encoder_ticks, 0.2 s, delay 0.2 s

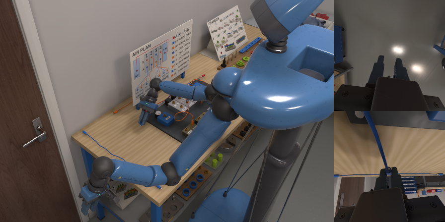R joints -23 40 52 41 -82 95, 594 158 66, -10 66 -74, -97 -25 -8, 11. L joints 66 33 98 0 -110 -69, 317 740 201, 15 34 -93, -4 -94 -34, 24. Torso joints 695. Base. Camera -317 1061 1279, 47 -58 -66, -77 -64 2
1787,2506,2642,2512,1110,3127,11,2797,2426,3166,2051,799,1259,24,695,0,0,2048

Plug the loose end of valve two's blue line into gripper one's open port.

1745,2391,3027,2384,937,2986,0,2797,2426,3167,2051,799,1259,24,695,0,0,2048
